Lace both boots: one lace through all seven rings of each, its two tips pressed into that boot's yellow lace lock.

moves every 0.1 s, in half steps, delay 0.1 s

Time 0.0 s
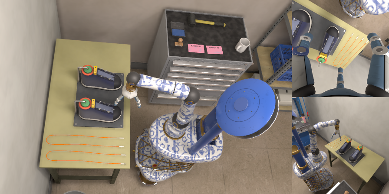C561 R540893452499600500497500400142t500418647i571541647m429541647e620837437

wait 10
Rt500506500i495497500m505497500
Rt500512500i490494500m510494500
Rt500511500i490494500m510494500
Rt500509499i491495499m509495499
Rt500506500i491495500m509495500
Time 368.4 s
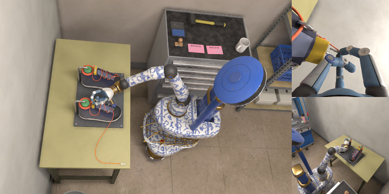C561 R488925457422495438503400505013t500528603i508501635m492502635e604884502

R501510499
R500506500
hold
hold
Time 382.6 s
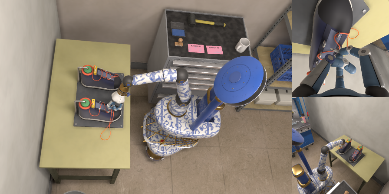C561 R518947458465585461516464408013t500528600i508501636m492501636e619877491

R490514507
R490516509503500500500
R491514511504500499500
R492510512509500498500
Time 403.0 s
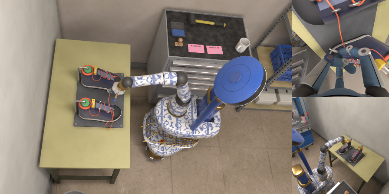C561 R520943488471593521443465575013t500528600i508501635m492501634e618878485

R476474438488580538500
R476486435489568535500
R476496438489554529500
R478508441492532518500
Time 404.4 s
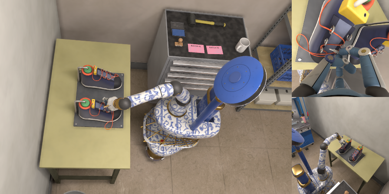C561 R511942464461585534514469594013t500528600i508501635m492501634e611883471

R497502500501500501500
R494506500503502500500
R492512497506504500500
R489514494506506500500
R490514493
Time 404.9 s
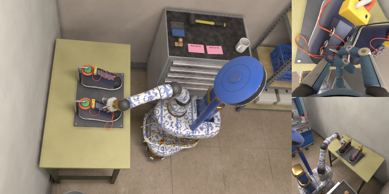C561 R510943464461584537515467593013t500528600i508501635m492501634e609884470

R492514491497500500500
R495512488492496500500
R495508486486494499500
R496506487483494499500
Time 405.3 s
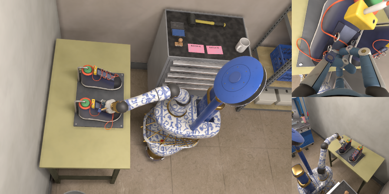C561 R508946461461585536516468593013t500528600i508501635m492501634e607886468

R498506486482494498500
R499506487483494496500
R498504489485492498500
R498504491489494500500
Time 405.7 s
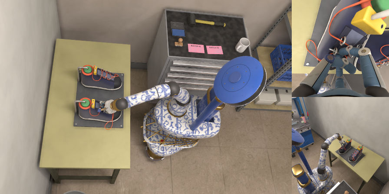C561 R507948458461589523511480597013t500528600i508501635m492501634e607885471

R500502494493498498500
hold
hold
hold
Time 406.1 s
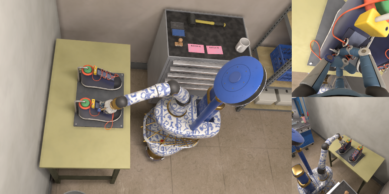C561 R507949457462591517508485599013t500528600i508501635m492502635e607885473

Ri493499496m507499496
Rt500499501
hold
hold
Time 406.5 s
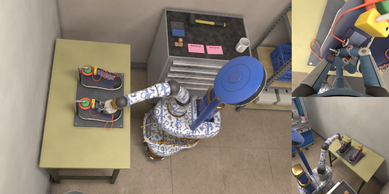C561 R507949457462591517508485599013t500528600i508501635m492502635e607885473

hold
hold
Rt500500499i502501500m498501500
hold
Rt500500498i503502502m496502502
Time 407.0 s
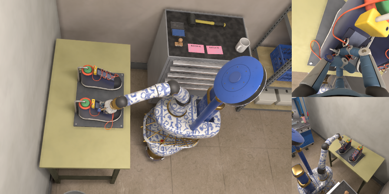C561 R507949457462591517508485599013t500527601i508502635m491502635e607885473

Ri504502502
Ri503502502m497502502
Ri503503502m497503502
Rt500499500i503503502m497504502
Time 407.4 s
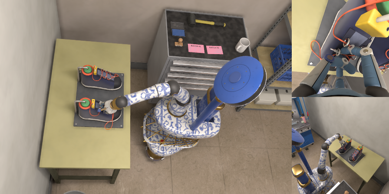C561 R507949456462591517508485599018t500527599i512504637m488504637e607885472

Ri503504502
Ri503503502m497503502
Rt500500499i503503502m497503502
Rt500500498i503503502m497503502
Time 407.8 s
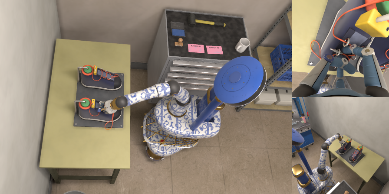C561 R507949456462591517508485599023t500526599i514508639m485508639e607885472

Rt500501499i503503502m496503502
Rt500491516i490494493m511494493
R503496500t500465532i493496491m507496492
R506490500500498500500t500458531i499499492m502499493
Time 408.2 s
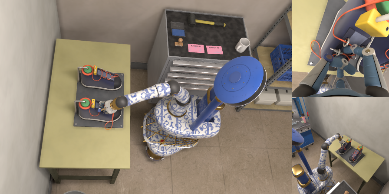C561 R507949456462591517508485599025t500525601i514508639m483510640e607885473

R511480500500496500500t500467519i505503498
R516476499504492499500t500483507i504504499
R514478498511474498500t500492503i503502501m498501500
R511482498519454494500t500497501
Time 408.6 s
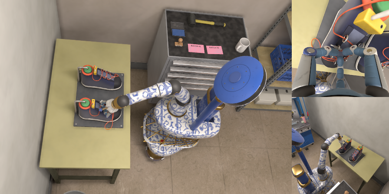C561 R509945456461591517505484599015t500485632i514508632m486508633e609883473

R506488497527436491500t500499501
R503494494534422490500
R503496494539418489500
R502496496539418489500
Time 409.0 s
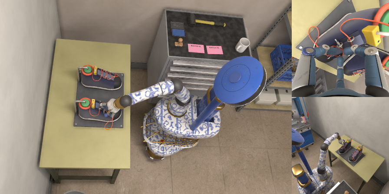C561 R511942455459590516460466585018t500482633i515508632m485509633e612882475

R502496496539418489500
R502498496540418490500
R502500493542418489500
R500502494542418489500
